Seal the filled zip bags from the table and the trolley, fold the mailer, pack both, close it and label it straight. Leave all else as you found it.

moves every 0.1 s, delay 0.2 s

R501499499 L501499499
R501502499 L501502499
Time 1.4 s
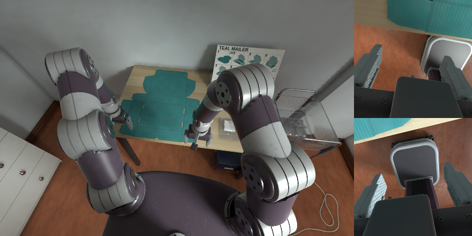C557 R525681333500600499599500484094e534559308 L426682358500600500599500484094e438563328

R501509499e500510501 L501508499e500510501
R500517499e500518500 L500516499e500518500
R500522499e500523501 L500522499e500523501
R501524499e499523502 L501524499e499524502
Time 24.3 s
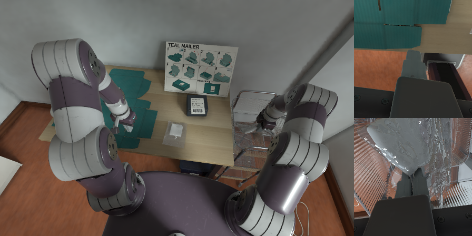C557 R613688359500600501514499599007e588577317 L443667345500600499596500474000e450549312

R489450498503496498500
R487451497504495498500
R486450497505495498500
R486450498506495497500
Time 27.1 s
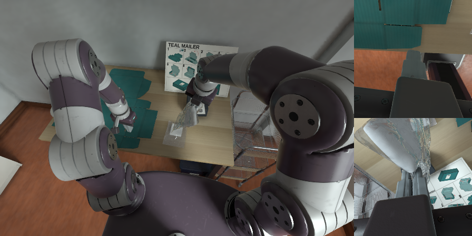C556 R513627351491597524409482538007e541538282 L443667345500600499596500474000e451549313

R473535497495490498500
R480525497496492498500
R492511498
hold
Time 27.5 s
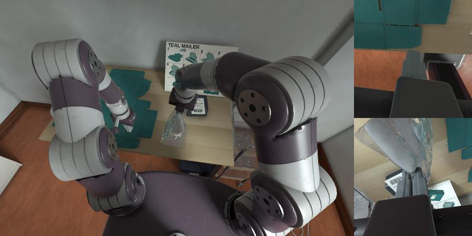C556 R501641349492599515404488524007e533544291 L443667345500600499596500474000e451549312

R501499498
hold
hold
hold
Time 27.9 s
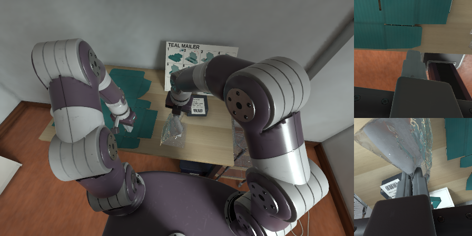C556 R500642349492599515403489522007e532544292 L443667345500600499596500474000e450549313

R501502499 L501499499501500500540
R501518499497500499500 L501499499501500500540
R503535499494500497500 L500499499500500500540
R511542498493500496500 L500499499500500500525
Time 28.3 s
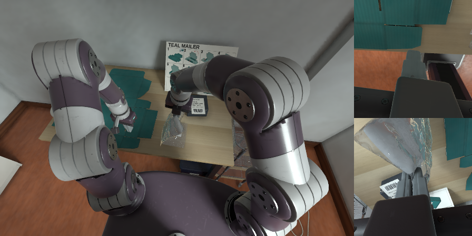C556 R500644350492599514403489523007e531546294 L443667345500600500596500474024e451549312

R520541495494500496500
R524539493495500497500
R526538492495500497500
R524533493
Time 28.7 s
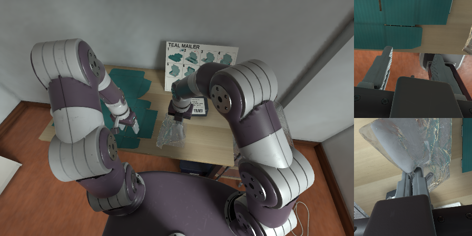C557 R506662348498600504403497523006e529555303 L443667345500600500596500474064e451548312

R521527494
R521524494500500500500
R521523494
R521522494
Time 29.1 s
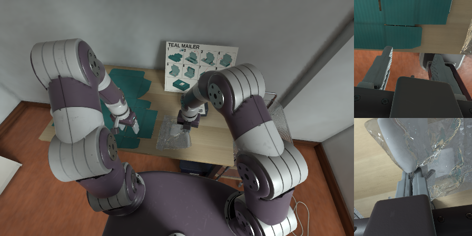C557 R515676346500600500403500523006e531561310 L443667345500600500596500474064e451548312

R520522494 L504500498
R518519495502500500500e506510510 L521503491
R517515495503500500500e506507508 L540507483500499500500
R516513495503499500500e507507506 L549508479500498500500
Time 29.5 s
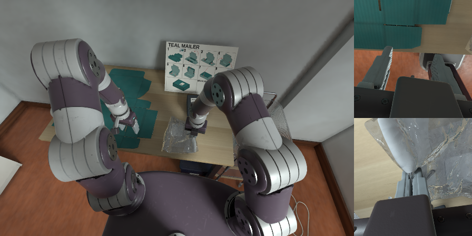C557 R524686344500600500403500524006e534566314 L444667345500600500596500474064e453548312

R516513495504500501500e508508505 L550508478500498500500
R515513495504500501500e508508506 L549508479
R514512496503500500500 L546508480500499499500
R509508498 L529505487500499499500
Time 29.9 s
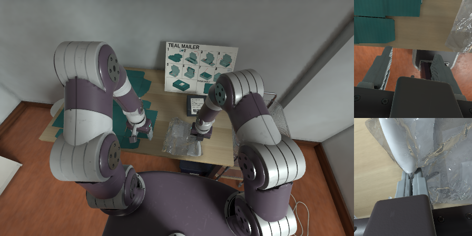C556 R531693342499600505403498523006e538569317 L465671337499600500597501476064e465549312

R504502499501500500500 L511501494
R500499499
hold
hold
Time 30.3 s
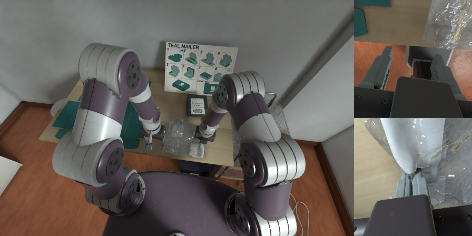C556 R534696341498600507403497523006e539571318 L475673333499600500597501477064e470550311

hold
R490489501498499499500 L484497504
R479478503496498499500 L467494509500501500500
R474473504496498499500 L459493510
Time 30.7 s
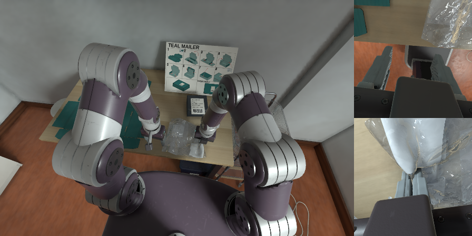C556 R533695341499600506403497523006e537570317 L474673333500600500597500477064e468550311

R474473503496498499500 L458494511500501500500
R476472504497498500500 L460494511
R478470504 L460493510500501501500
R478469504 L460493510
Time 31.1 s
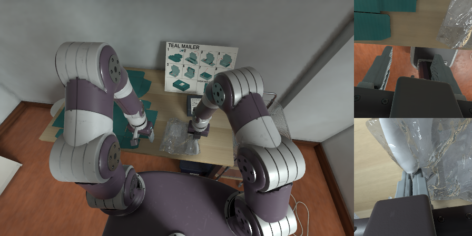C556 R523684343500600501402500520006e533563312 L457671338501600500597499475064e457549312

R478468503 L462494510500501501500
R478468504 L476496506500501501500
R477468504
R472465505504500503500
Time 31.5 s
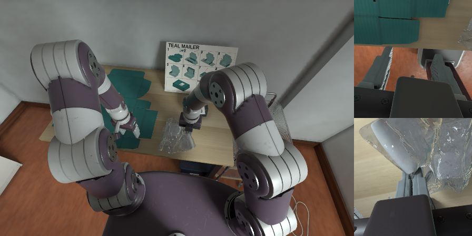C556 R513671345500600500402500519006e530556306 L441669342502600500597498474064e448549312

R467460506508500505500 L501499499
R464457506509500506500
R465459506509500506500
R474475504505500504500
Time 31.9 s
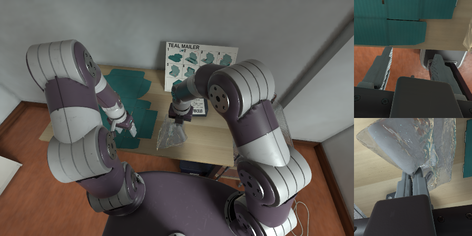C556 R500655348496600508402494519006e528549297 L440668342501600500597499474064e448549312

R484492502
R493499501500500501500
hold
R501499499
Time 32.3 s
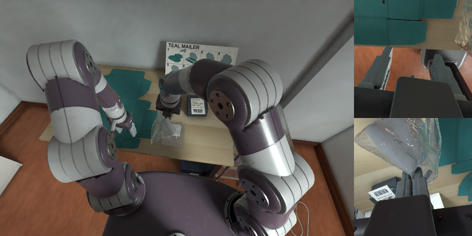C556 R489647350492599514402489519006e526548295 L440668342500600500596499474064e449549312

hold
hold
hold
L501499499
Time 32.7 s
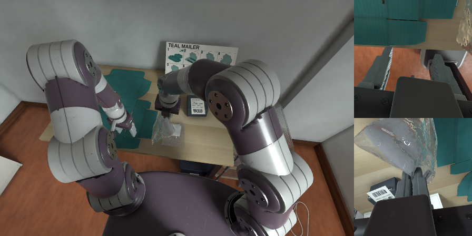C556 R489647350491599514403488519006e526548295 L440668342500600500596499474064e448549312

R502499499 L502499499
hold
hold
R501499499
hold
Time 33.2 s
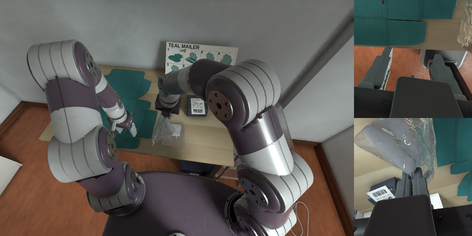C556 R490647350491599514403488519006e526548295 L440669342500600500597499474064e449549312

hold
R502511498499500500500
R504525498497500498500
R514534497495500497500
R524538495493499496500
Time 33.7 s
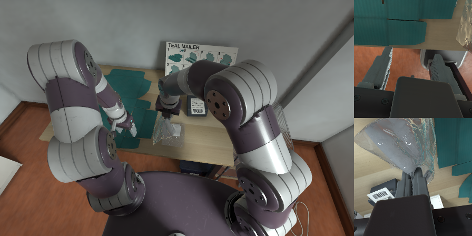C556 R490652350492599512402490520006e525551298 L440668342500600500597499474064e449549312

R529539493492500495500
R529539493493500495500
R530537493
R532536492499500499500 L504499498
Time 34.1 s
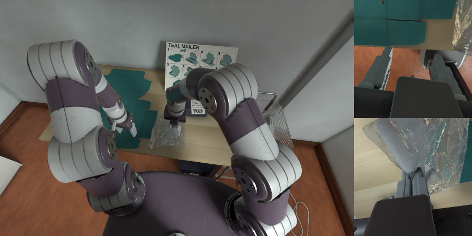C556 R501669348499600501402499520006e524559307 L440668342500600500597499474064e449549312

R534535492 L520502491500499501500
R533534493 L538505485500498501500
R530529493 L546506483500497500500
R526523494 L547506482500497499500
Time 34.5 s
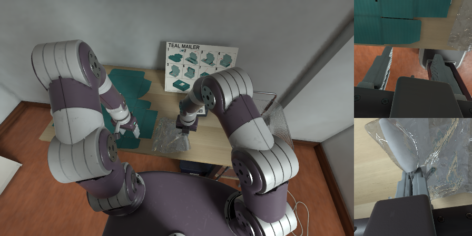C556 R515685345500600499402500520006e529566314 L449670339499600500597501475064e454549312

R524520494 L547507481500497499500
R522518494 L544506482500497499500
R514511496 L527503489500498499500
L510501495
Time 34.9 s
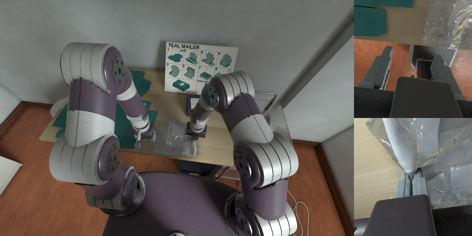C556 R526695343500600499402500520006e533572318 L468673332499600500598501480064e466549311

hold
hold
hold
hold
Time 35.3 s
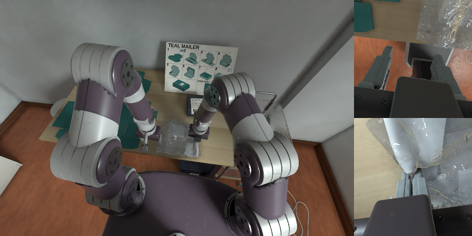C556 R527696342500600500402500520006e534573318 L470673331500600500598500480064e467550311

L506505518500500500460
L510511536500499500460
L511514544500499500460
L511514544501499500476
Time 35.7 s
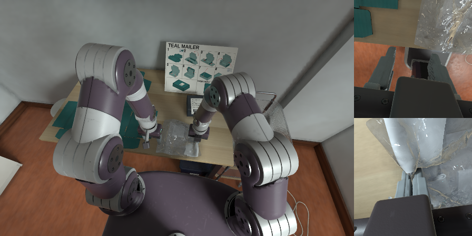C556 R527696343500600500402500520006e534573319 L472676339500600499598500481024e468553317

L511514543
L511514543
L511514544
L512514544501499500500
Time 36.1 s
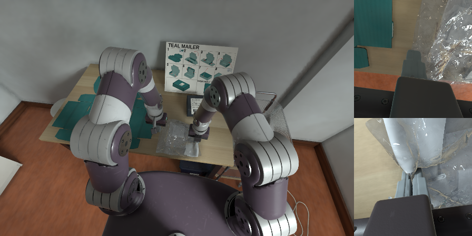C556 R527696342500600500402500520006e534573318 L477682358500600499598500482000e471563327

L512514544
L511515541
L506520525
L502525508
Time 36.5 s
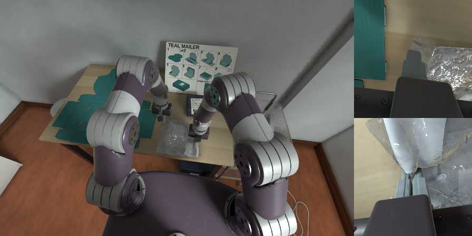C557 R527696342500600500402500520006e534572318 L481689377500600499599500483000e473576337

L501519500
L501509499
L500505499
L500505499
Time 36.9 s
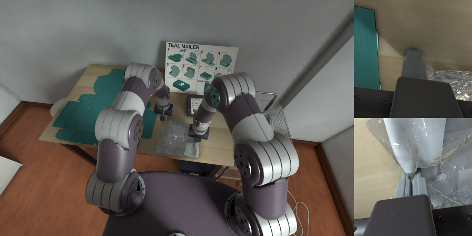C557 R527696342500600500402500520006e534572318 L482697379500600499599500483000e474583340

L500505499
L500507499
hold
hold
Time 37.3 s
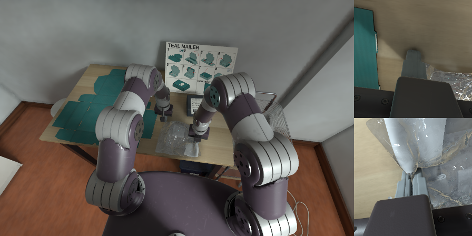C556 R527696343500600500402500520006e534573319 L482698380500600500598500483000e474584341

hold
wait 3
L500500499
L500493498
L499493490
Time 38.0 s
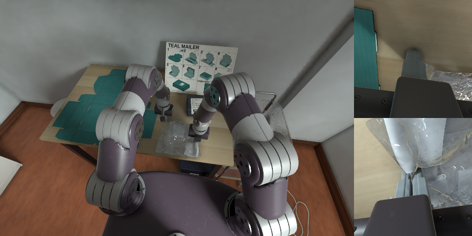C556 R527696343500600500402500520006e534573319 L482698379500600499598500483000e474583341

L498497482
L498502486
L499505495
L500507498
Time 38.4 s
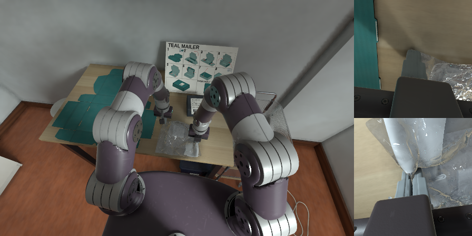C556 R527696342500600500402500520006e534572318 L481697375500600500598500483000e474580339

L500505499
L500505499
hold
L500499499
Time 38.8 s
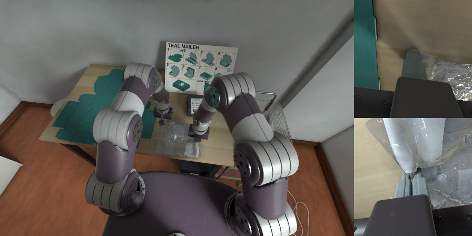C556 R527696343500600500402500520006e534573319 L481698375500600500598500483000e474581340

L500493497
L498493490
L496497483
L497503486
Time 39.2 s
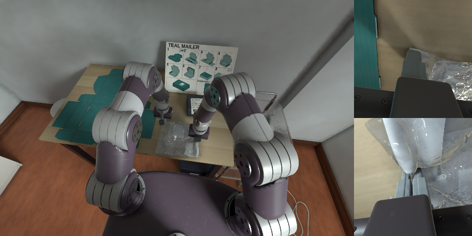C557 R527696342500600499402500520006e534572318 L481696372500600500598500483000e474579337

L499506495
L500506499
L500505500
hold
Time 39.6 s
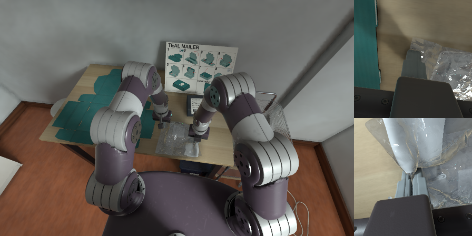C556 R527696342500600500402500520006e534573318 L480698370500600500598500483000e474579338

hold
L500499499
L500493498
L498493490
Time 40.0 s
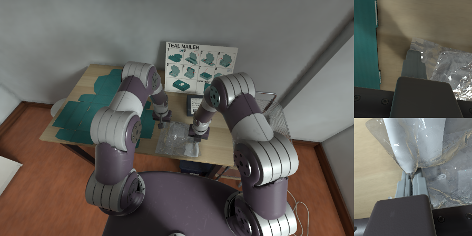C556 R527696343500600500402500520006e534573319 L480698370500600500598500483000e474579338

L497497483
L497503486
L499506494
L500506499
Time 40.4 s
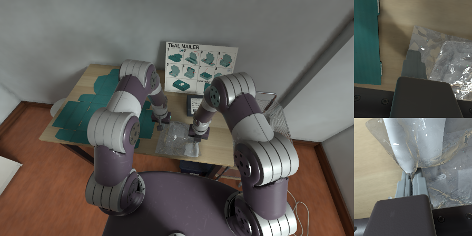C556 R527696342500600500402500520006e534572318 L479697365500600500598500483000e473577336

L500505500
L500505499
hold
L500499499
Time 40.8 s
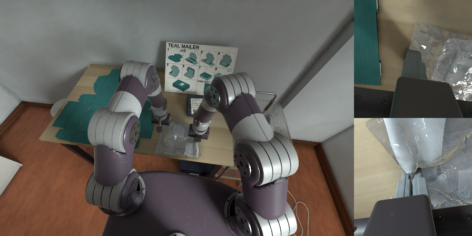C556 R527696343500600500402500520006e534573319 L479698365500600500598500483000e473578337

L500493498
L498493490
L497497482
L498503486
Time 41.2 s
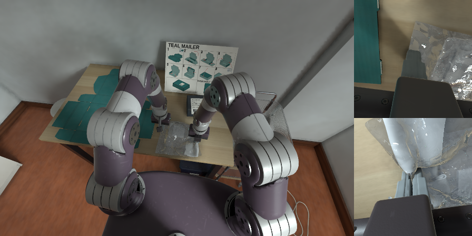C557 R527696342500600499402500520006e534572318 L478696363500600500598500483000e473575335

L499506495
L500506499
L500504500
L500505499
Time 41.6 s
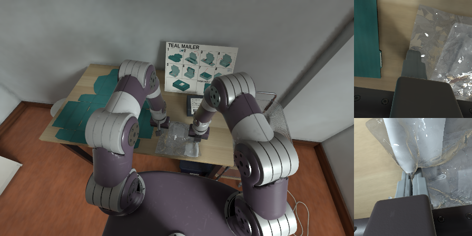C556 R527696342500600500402500520006e534573318 L478698360500600500598500483000e473576335

hold
L500499499
L500493498
L498493490
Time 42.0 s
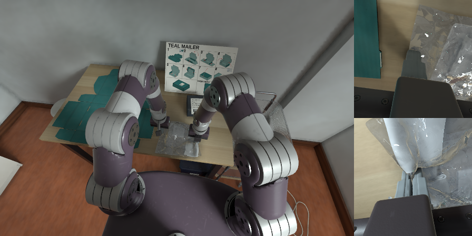C556 R527696343500600500402500520006e534573319 L478698360500600500598500483000e473576335

L497497482
L498499486
hold
hold
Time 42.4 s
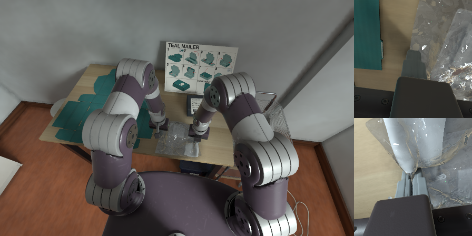C556 R527696342500600500402500520006e534572318 L477696355500600500598500483000e473573333

hold
L500503499
L500506499
L500507499
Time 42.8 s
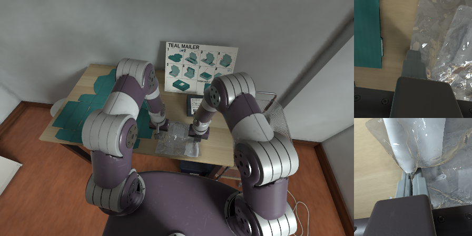C557 R527696342500600500402500520006e534573318 L477697355500600500598500483000e473574333

L500505499
L500505499
L500504499
L500499499
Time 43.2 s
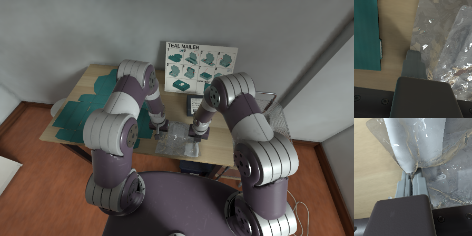C556 R527696343500600500402500520006e534573319 L477698356500600500598500483000e473575334

L500493497
L498493490
L497497482
L498503486
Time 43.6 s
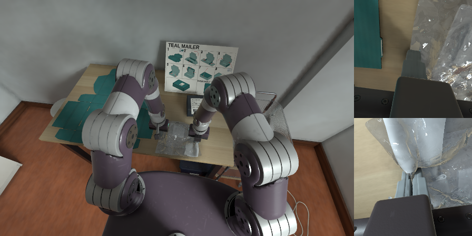C557 R527696342500600500402500520006e534573318 L477696353500600500598500483000e473573332

L500506495
L500506499
L500505499
L500505499
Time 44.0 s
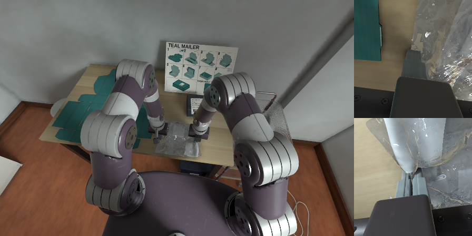C556 R527696342500600500402500520006e534573318 L476698350500600500598500483000e473574332

L500504499
L500499499
L499493497
L498493490
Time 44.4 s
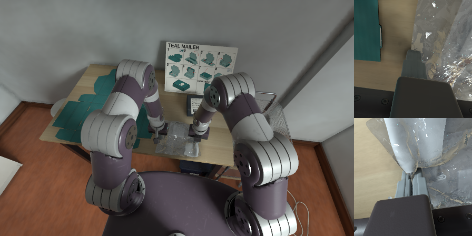C556 R527696343500600500402500520006e534573319 L476698351500600500598500483000e473573332

L498497483
L498503486
L499506495
L500506499
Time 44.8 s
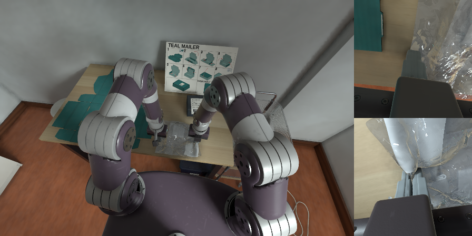C556 R527696342500600500402500520006e534572318 L476697346500600500598500483000e473572331

L500505499
L500505499
L500504499
L500498499
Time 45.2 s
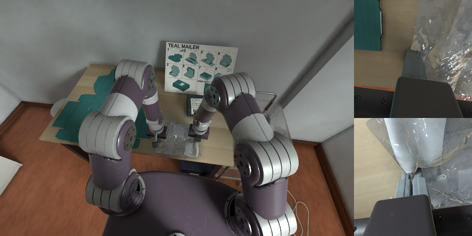C556 R527696343500600500402500520006e534573319 L475698346500600500598500483000e473573332

L500493497
L499493490
L498497483
L498503486
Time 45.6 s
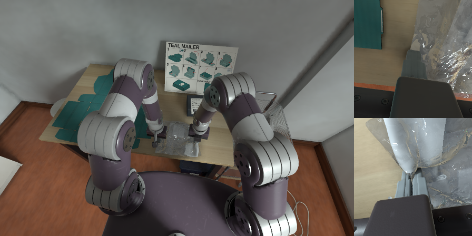C557 R527696342500600500402500520006e534573318 L475696344500600500598500483000e473571329

L499506495
Re500501502 L500507499e500508500
L500505499e500506498
Re500501501 L500505499e500506498
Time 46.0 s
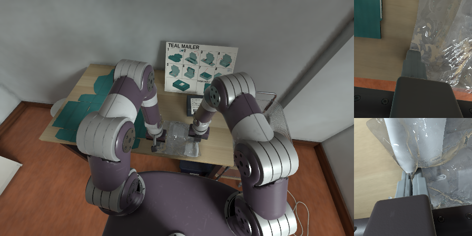C556 R527696342500600500402500520006e534572319 L475698341500600500598500483000e473572329

Re500500502 L500504499e500505498
L500498499e499500495
L500493498e499493494
L499493490e499492493
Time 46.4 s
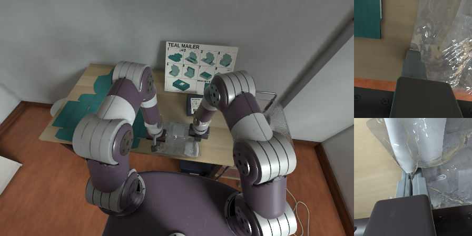C556 R527695342500600500402500520006e534572319 L475697341500600500598500483000e472571327

Re500500501 L498497482e499497491
Re500500502 L498503487e499504493
Re500500503 L499506495e499507498
Re500500503 L500506499e500507500
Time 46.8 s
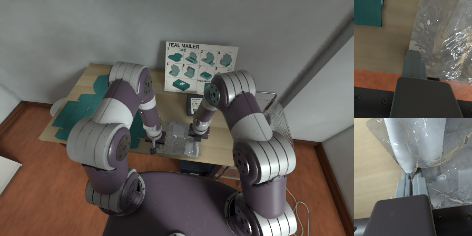C556 R527695342500600500402500520006e534571319 L474696336500600500598500483000e472570324

Re500500503 L500505499e500506499
L500505499e500506499
Re500501500 L500504499e500505499
L500498499
